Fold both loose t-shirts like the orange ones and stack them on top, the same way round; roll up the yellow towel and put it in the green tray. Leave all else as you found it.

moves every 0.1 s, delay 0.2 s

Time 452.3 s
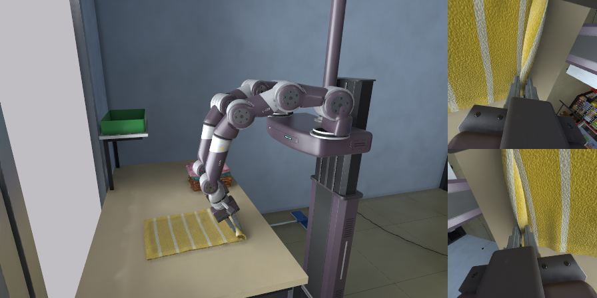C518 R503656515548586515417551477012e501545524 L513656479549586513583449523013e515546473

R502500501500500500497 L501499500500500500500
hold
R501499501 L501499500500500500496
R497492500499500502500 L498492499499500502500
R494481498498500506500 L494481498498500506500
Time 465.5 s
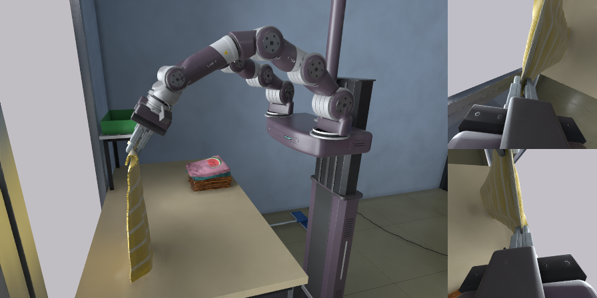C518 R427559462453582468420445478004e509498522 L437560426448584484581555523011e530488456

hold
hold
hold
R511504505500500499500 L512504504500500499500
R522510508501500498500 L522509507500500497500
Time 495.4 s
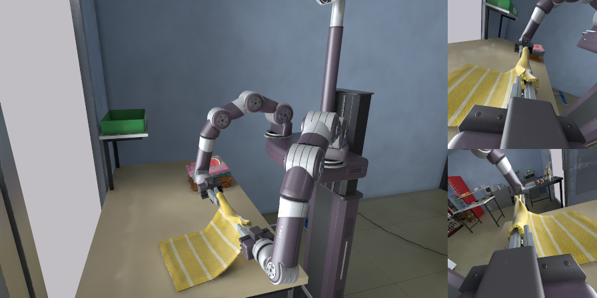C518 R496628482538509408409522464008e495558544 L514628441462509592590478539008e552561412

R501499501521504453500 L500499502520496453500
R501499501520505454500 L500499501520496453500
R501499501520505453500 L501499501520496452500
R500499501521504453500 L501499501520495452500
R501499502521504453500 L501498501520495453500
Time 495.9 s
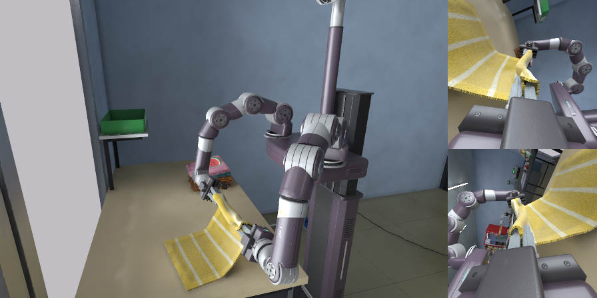C518 R496628482538509408462592493008e494558543 L514628441462509592532408522008e551561411

R501499502521505453500 L501498501520496453500
R501499501520505453500 L501499501520496453500
R501499501520504453500 L500499501520496453500
R502500502520504456500 L502500502519496456500
R508508505516504471500 L508507505511496468500
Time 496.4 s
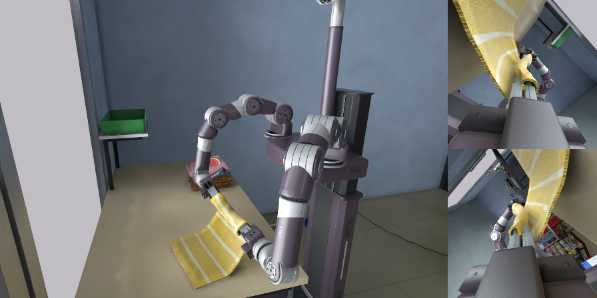C518 R496628483538509408548583528008e493558543 L514628441462509592446417486008e551560410

R515515508511503485500 L515515508503497481500
R518518509510501492500 L519518509499499488500
R519518509510501493500 L519519509498499489500
R519519509509501494500 L518519508498499488500
R519519509509502494500 L518519509498498488500
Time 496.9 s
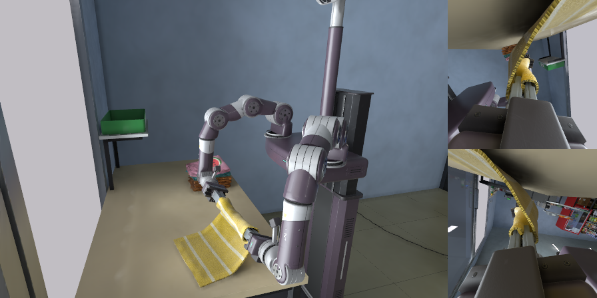C518 R501634485538514409582541540008e492559543 L519634444462514591414459470008e553561409

R518518509510502494500 L518518509498498489500
R518518509510502494500 L519517509498498489500
R517516508508502495500 L518515508497499491500
R516513508507501496500 L516513507497499492500
R515512508506501497500 L515512507497499493500
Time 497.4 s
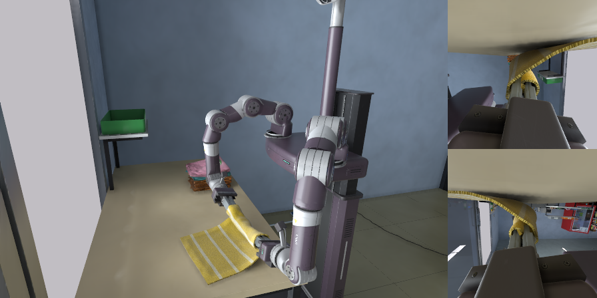C518 R511644489537525410587524543008e493561543 L529644448462524589408476468008e558563408

R515512507506501498500 L515512507498499493500
R515512507507502498500 L515512507498498493500
R515510507506502497500 L514511507497498494500
R509506505504501498500 L509506505498500496500
hold
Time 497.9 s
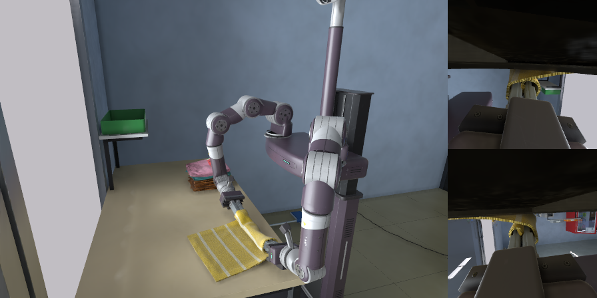C518 R519652492536533413590513542008e495564542 L537652451463533587407487466008e562565406

hold
hold
R501499501
R501499501500500500510 L501499501500499500510
R501500502500500500507 L501500501500499500507
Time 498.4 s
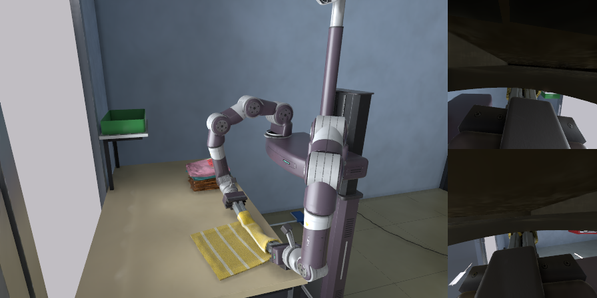C518 R521654493536536414590510542008e495564542 L539654452465536587407490466008e563565406

R500500502 L501500500
R500500501
R500500501 L501500501499501500500
hold
R500500503 L501499499500500501500
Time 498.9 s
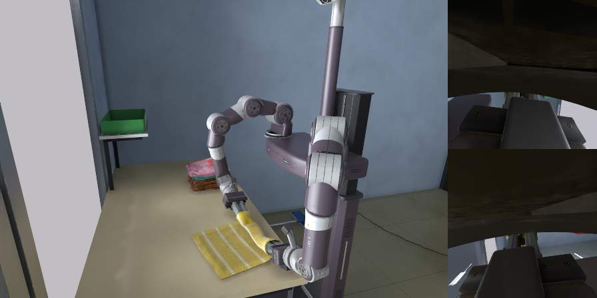C518 R521654493536536414590510542015e495565542 L540654452464536586407490465015e563565406

R498500507 L503499494499500502500
R497499510 L505498490498501502500
R496499511 L506498489499501502500
R496499511 L506498490499501502500
R496499511501500501500 L506499490498501502500
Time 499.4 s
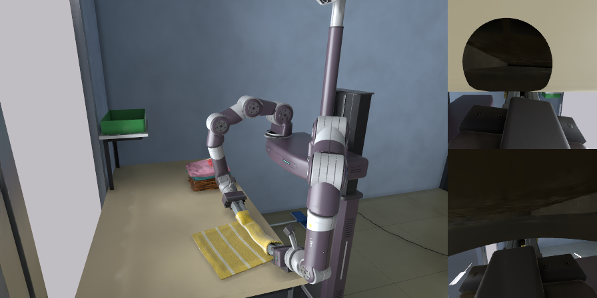C518 R520654496536536414590510542015e494565546 L541654448464536586407487467015e565565405

R496498511 L505498490498501502500
R496498511 L505498490499501502500
R497499510 L505498490499501502500
R497499510 L505499489498501502500
R497499509 L505498491
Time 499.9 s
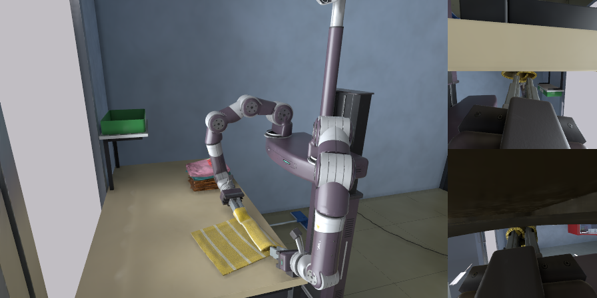C518 R518654501536537414590510542015e492564550 L543653443464537586407483468015e568565404

hold
hold
hold
hold
L498491505497502503500
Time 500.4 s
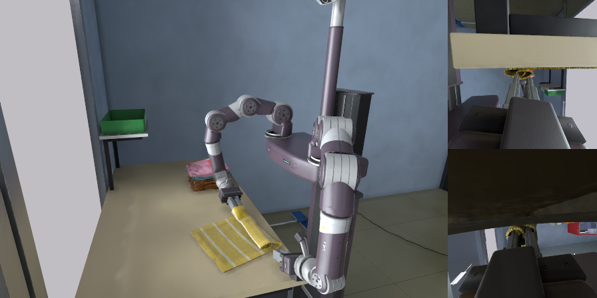C518 R517654504536537414590510542015e491564554 L545653439464538586407481469015e570564403

L496482508495503505503
L496478509495503505500
L496478510495503505500
L496478509494503506500
L497480508494505508505
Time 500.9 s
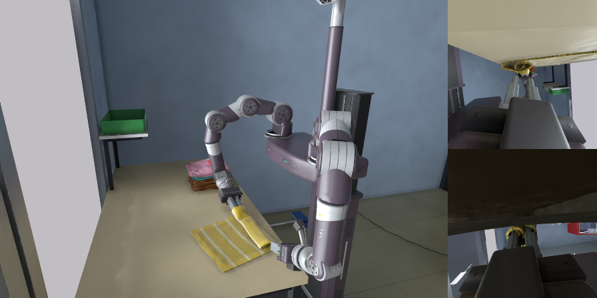C518 R517654504536537414590510542015e491564554 L543645442465542584407472475018e567553404

L498487505489512522500
L499494503484520537504
L500498501482523544500
L501499501481523544503
L501500501481523545500
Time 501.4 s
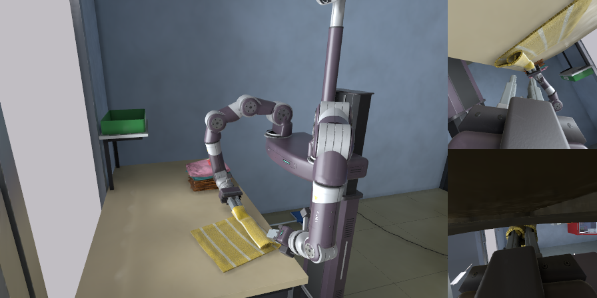C518 R517654504536537414590510542015e491564554 L542639444466544583425434504027e566546406

L501499501481524545503
L501499501481524544500
L500499501480523544503
L500499501480523545500
L501499501481523545504
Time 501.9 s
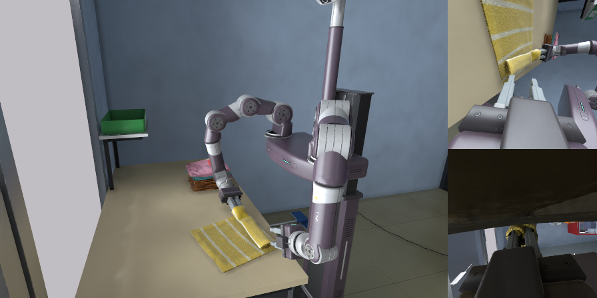C518 R517654504536537414590510542015e491564554 L542640444466544583517416551036e566547407

L501499501481524545500
L501499501480524545503
L501499501480523544500
L501499501481523545503
L500499501481523545500
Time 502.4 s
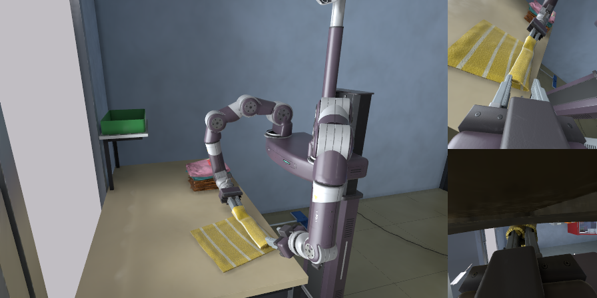C518 R517654504536537414590510542015e491564554 L542640444466544583584474548043e567547408

L500499502481523545503
L501499501481523544500
L501499501480523545504
L501499501480523545500
L501499501481523545503
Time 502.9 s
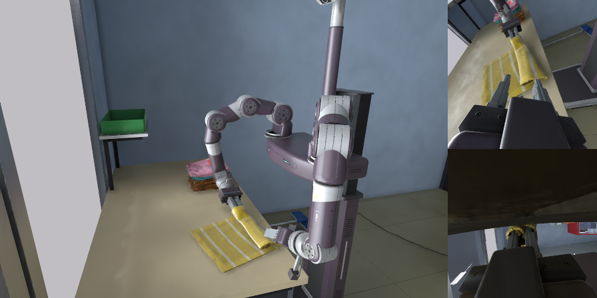C518 R517654504536537414590510542015e491564554 L542639444466544583580559502053e567547410

L501499501481523544500
L500499501481523544503
L500499501481524545500
L501499501481524545504
L501499501481523545500
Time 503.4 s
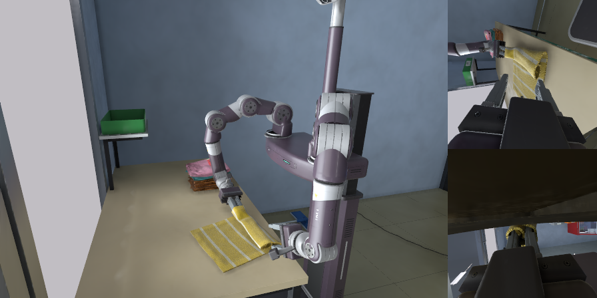C518 R517654504536537414590510542015e491564554 L542640444466544583491587451059e568548412

L501499501481523545503
L501499501481523544500
L499500503482522542500
L495505513488515529500
L491510524494507514500
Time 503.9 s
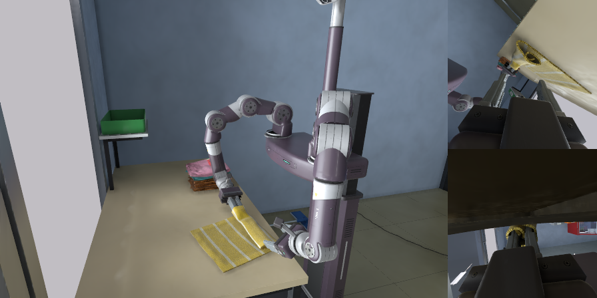C518 R517654504536537414590510542015e491564554 L542639444466544583421534449066e569548413

L489512529497503507500
L490512527498502505500
L494513519498501503500
L497514510499500502500
L499515505499500501500
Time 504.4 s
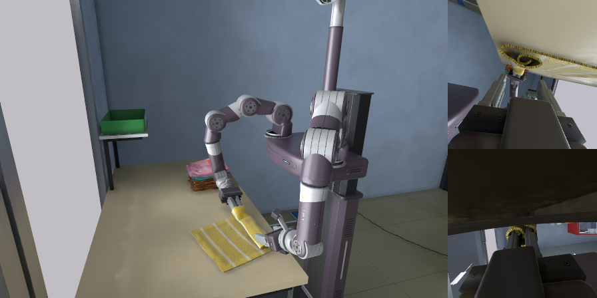C518 R517654504536537414590510542015e491564554 L537646457466544583410509458066e562553418

L499515504499501501500
L499514505
L499513505499500501500
L499508504
L500502502
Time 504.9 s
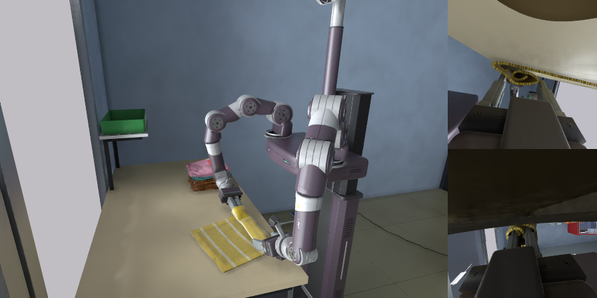C518 R517654504536537414590510542015e491564554 L536654459466544583409507459066e561560420

hold
hold
L501499501500500500496
L502499501
L502499501500500500496
L502499501
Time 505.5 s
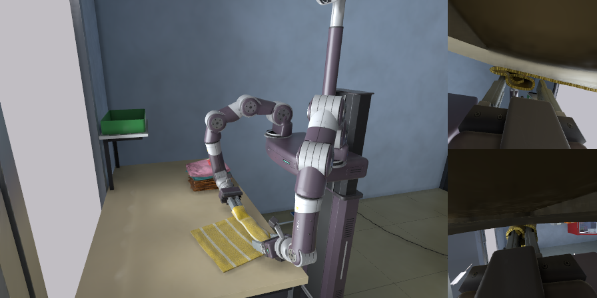C518 R517654504536537414590510542015e491564554 L536655460466544583409506459062e562562422

L502500501500500499496
hold
L501499501500500500496
hold
L500499501500500500496
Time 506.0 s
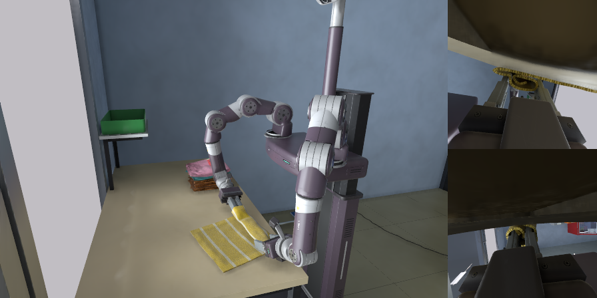C518 R517654504536537414590510542015e491564554 L536656460466544583409507459054e562563422

hold
L501499501500500500496
L501499501
L501499501500500500496
hold
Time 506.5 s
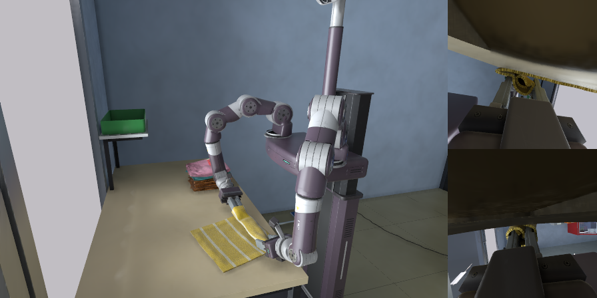C518 R517654504536537414590510542015e491564554 L536655460466544583409507459043e562562422

L500499501500500500496
hold
L501500501500500501496
Le504502506
L501499500500500500496
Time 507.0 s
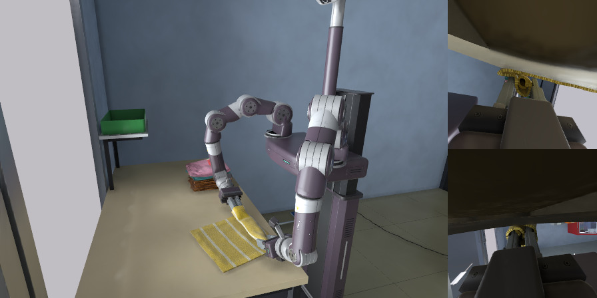C518 R517654504536537414590510542015e491564554 L536655460466544583409507459035e562562422

hold
L500499501500500500496
hold
L500499501499500500496
hold
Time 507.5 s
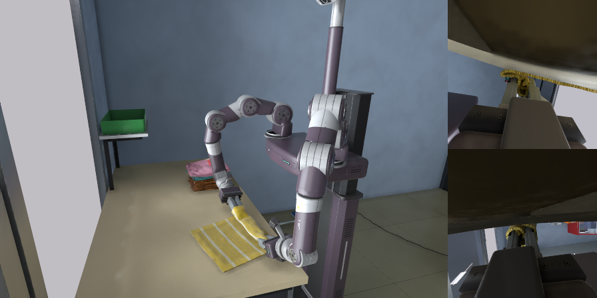C518 R517654504536537414590510542015e491564554 L536655460466544583409507459023e563563423

L501499501500500500496
hold
L501500500500500500496
hold
L500499501500499500496
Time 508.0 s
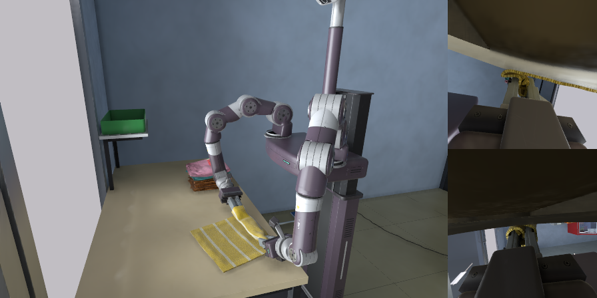C518 R517654504536537414590510542015e491564554 L536655460466544583409507459019e563563423

hold
L501499501500500500505
L501499500
L503499496
L504499493
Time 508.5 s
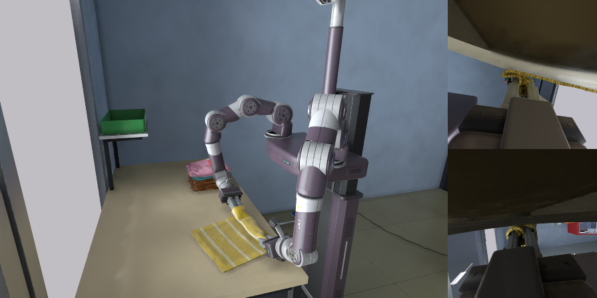C518 R517654504536537414590510542015e491564554 L536655460466544583409507459018e563563423

L505499491
R500500502 L505499491
L505499491
L505499490
L505499490
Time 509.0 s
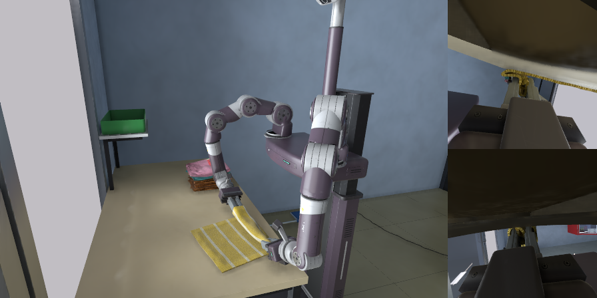C518 R517654504536537414590510542015e491564554 L538655455466543583409507459018e565563421

R500499502 L505498490
L505498491
L504499492
L503499495
hold
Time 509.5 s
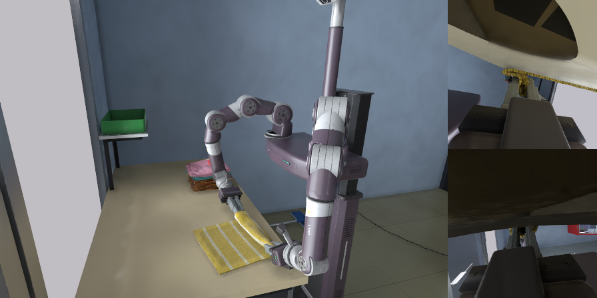C518 R516654505536537414590510542015e491564554 L540655450466544583409507459018e568564419

hold
hold
hold
R500490504501499503500
R499481505502498505503
R501477501501497507500
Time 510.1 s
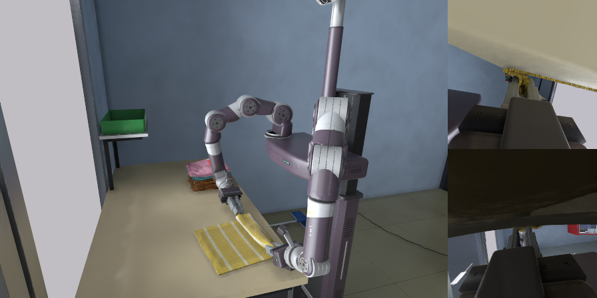C518 R516653505536537414590510542015e491562554 L541655449466544583409507459018e568564418

R503477495500496508500
R505478491499496508500
R505480492497495511505
R503487495490488523500
R501495499483480536504
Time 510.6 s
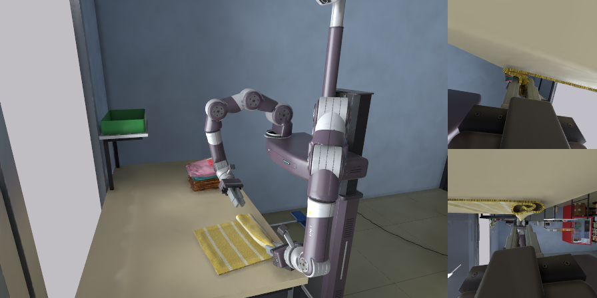C518 R517643503535543417586521547018e492549551 L541655449466544583409507459018e568564418

R500499501480476543500
R501499502480476545503
R501499501480477545500
R500499501480476545503
R501500501480476545500
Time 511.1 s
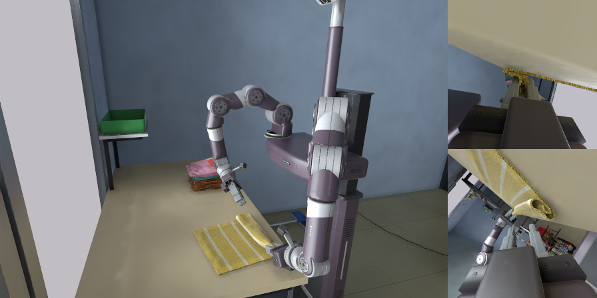C518 R518640502535544417534577555030e495545550 L541655449466544583409507459018e568564418

R501500501480476545504
R501499501480476544500
R500499501480476545503
R500500501480477545500
R501499501481477544503
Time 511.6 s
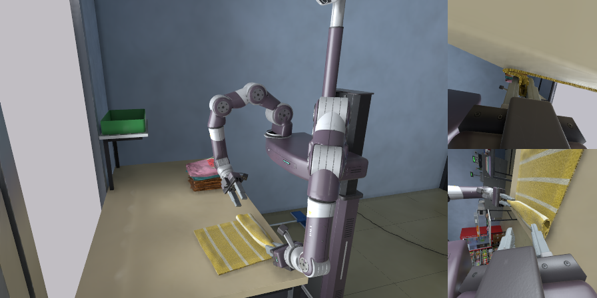C518 R518640502535543417443580518037e497546551 L541655449466544583409507459018e568564418

R501499501481476544500
R501499501480476545503
R501500501480477545500
R500500501480477544504
R500499501480476544500
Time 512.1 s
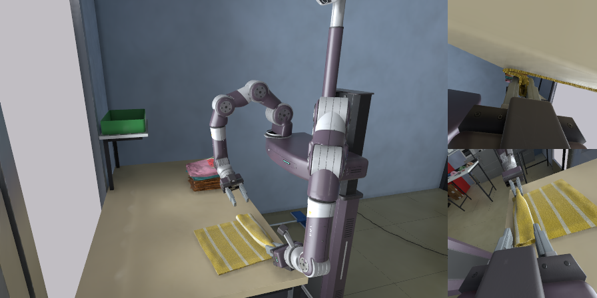C518 R518640502535544417408497460046e501546551 L541655449466544583409507459018e568564418

R501499501480476545503
R501499501480477545500
R501499501480477545503
R500499501480476545500
R500499501480476545503
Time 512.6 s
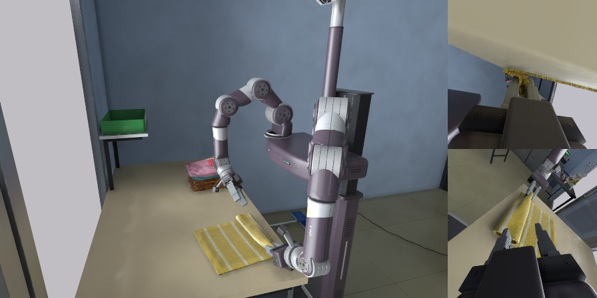C518 R518640502535544417468422446056e505546552 L541655449466544583409507459018e568564418

R501500501480477544500
R501500502480476544504
R501499502480476544500
R500499501480477545503
R500499501480477545500
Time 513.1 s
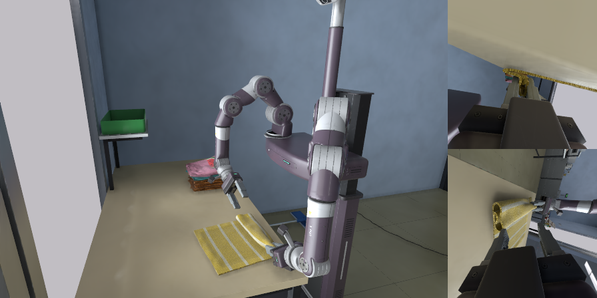C518 R518640502535544417559421483063e510547554 L541655449466544583409507459018e568564418

R501500500481478541500
R503505496487485528500
R504510493494493514500
R505513491497496507500
R505513491498497505500
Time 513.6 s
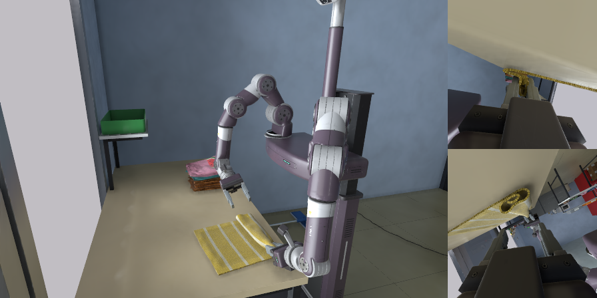C518 R518641501534544417593476526066e513549554 L541655449466544583409507459018e568564418

R504513494498498504500
R503513497499499503500
R502514498499499503500
R502514498499499503500
R502514498499499502500
